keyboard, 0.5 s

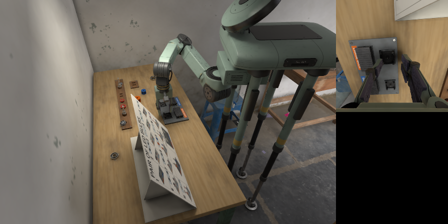R -38 722 854, 1 100 1, -98 1 -19, 47. Base. Camera 1657, -2 65 76, 100 3 0

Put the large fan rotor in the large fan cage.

> a120 r17 s2 i7 e32 l5 x3
